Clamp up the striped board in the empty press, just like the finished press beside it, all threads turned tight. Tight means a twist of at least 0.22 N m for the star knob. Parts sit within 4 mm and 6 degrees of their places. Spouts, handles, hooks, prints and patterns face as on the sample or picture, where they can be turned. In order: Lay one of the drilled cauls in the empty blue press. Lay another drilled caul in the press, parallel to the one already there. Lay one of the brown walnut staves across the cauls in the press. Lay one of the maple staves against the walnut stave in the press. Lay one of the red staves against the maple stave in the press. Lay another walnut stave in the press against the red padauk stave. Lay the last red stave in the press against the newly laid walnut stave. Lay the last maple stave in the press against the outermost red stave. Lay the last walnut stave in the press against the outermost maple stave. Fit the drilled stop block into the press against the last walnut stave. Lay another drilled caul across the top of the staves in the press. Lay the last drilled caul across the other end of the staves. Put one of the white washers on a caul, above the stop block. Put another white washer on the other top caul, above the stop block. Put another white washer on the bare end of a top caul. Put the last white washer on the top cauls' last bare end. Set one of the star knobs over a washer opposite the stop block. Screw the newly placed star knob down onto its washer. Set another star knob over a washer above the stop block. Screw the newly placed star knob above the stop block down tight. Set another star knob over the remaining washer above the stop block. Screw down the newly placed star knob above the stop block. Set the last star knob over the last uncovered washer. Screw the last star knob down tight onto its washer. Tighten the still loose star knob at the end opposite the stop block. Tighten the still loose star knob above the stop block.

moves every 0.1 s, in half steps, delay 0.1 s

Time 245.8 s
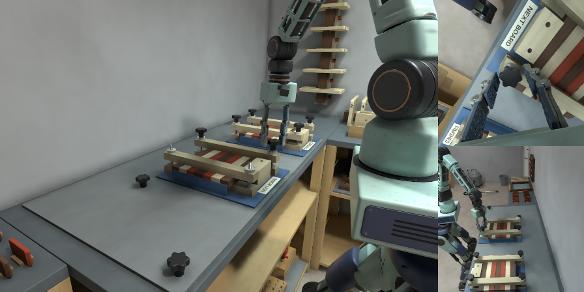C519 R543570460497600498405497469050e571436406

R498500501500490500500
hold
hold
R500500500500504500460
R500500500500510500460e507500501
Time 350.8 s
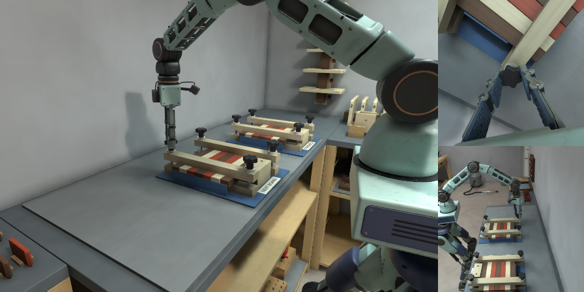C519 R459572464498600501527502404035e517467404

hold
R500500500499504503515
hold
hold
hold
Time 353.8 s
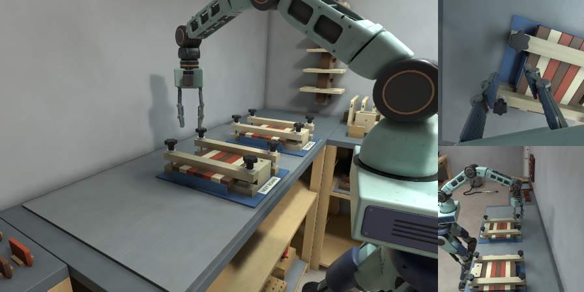C519 R475561488500600499600500503050e530469424

R515502524502464499500
R514504522502464499500
R516504523500464500500
R515504524501464502500
R514506522501464502500
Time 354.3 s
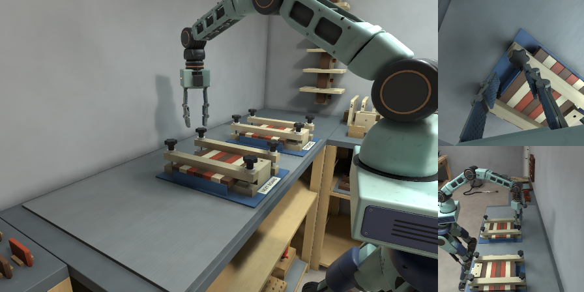C519 R479562495500600499593500537050e533471429

R513510521500466500500
R511520517502474499500
R507530512502482499500
R502534506500490500500
R502536504
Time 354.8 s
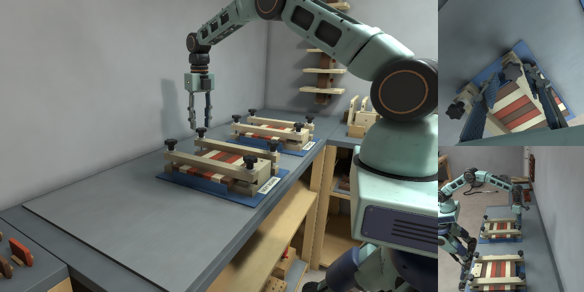C519 R482567499500600500581500559050e534475432

R501524502
hold
hold
R500500500500504500460
R500500500500508500460
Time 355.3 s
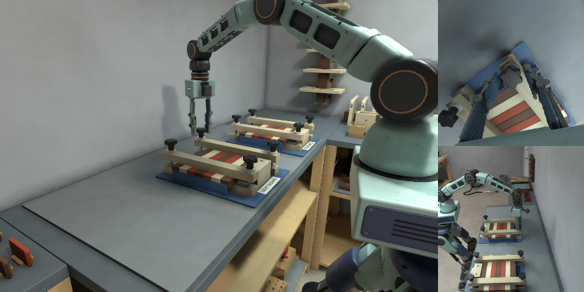C519 R482571499500600500581500559050e534476433

R499500498500524500460
R499500498500542500464
R499500498500564500500
R499500498500580500500
R499500498500588500500
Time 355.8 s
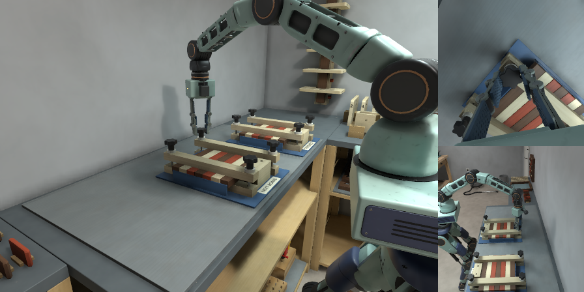C519 R482572499500600500597500524035e532476431

R499500498500588500500
R499500498500588500500
R499500498500588500500
R497500499500590500500
R497500499500586500500
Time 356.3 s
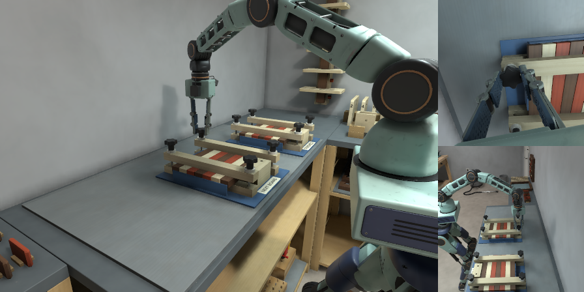C519 R482572499500600500589500455035e529476429

R497500499500556500500
hold
hold
hold
R497500499500506500515
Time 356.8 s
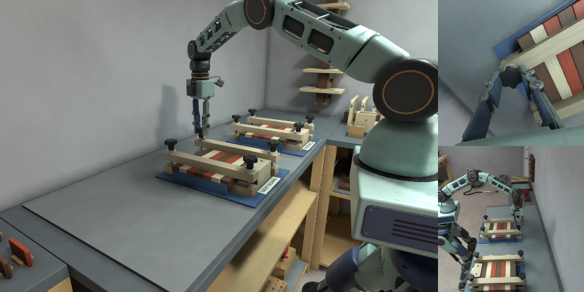C519 R482572499501600500566500424035e527477428

hold
hold
hold
hold
hold
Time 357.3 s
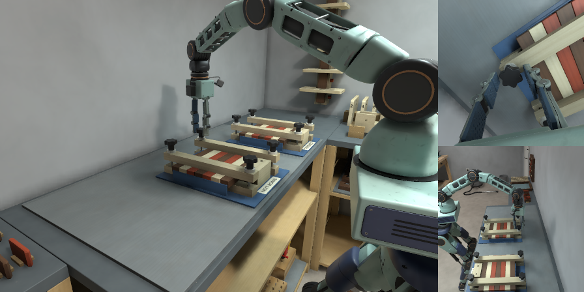C519 R482572499501600500564500423050e527477428

R500488500
R502468499
R507456486500494500500
R517460464500486500500
R531470439500478500500
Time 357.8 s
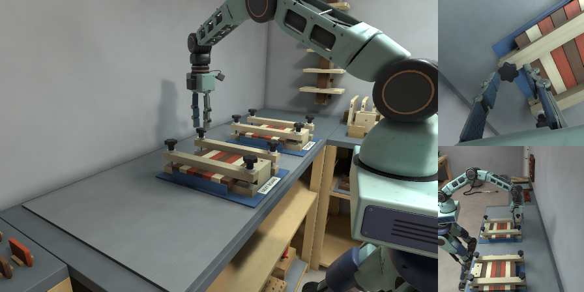C519 R484564496500600500567500426050e529470424

R541480417500468500500
R547490406499464498500
R547496402499464498500
R548498404497464499500e552436450
R551498405497464499500
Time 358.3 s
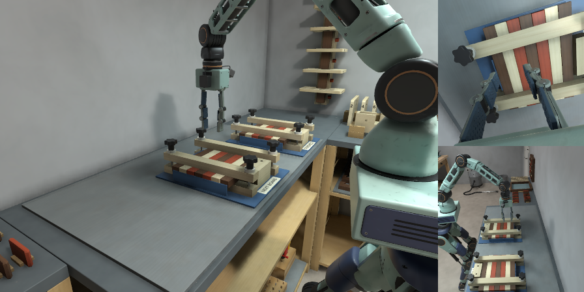C519 R496561471500600501587501451050e541448407

R552498402499464498500
R549500401499464498500
R548502404497464499500
R550504403497462497500
R550506403498464496500
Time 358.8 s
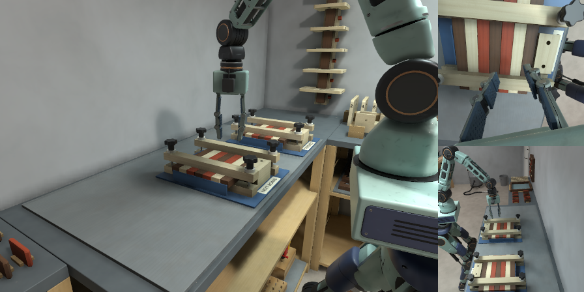C519 R510561444500600500599500485050e556435393

R548508404499464498500
R543516417497468499500
R533526438497476499500
R519536462497486499500
R506540484
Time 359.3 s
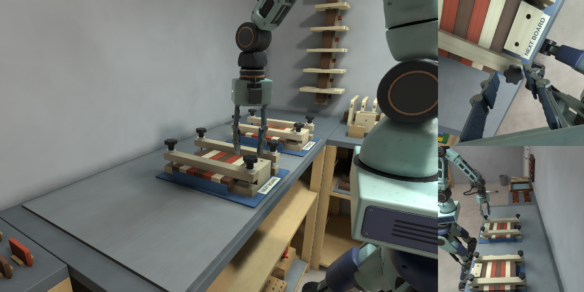C519 R519566425500600500600500510050e565431385

R501532497
R500514500500500500500
R500502500
hold
hold
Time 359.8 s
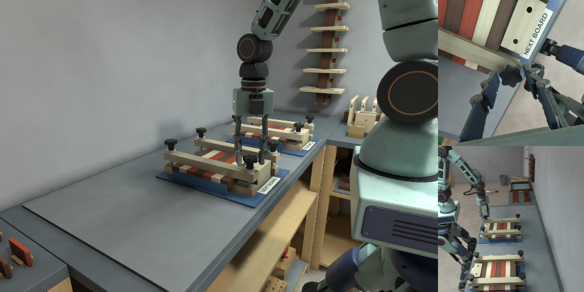C519 R520571424500600500599500511050e561433387

hold
R500500500500500500460
R500500500500500500460
R500500500500500500460
R500500500500500500462
R500500500
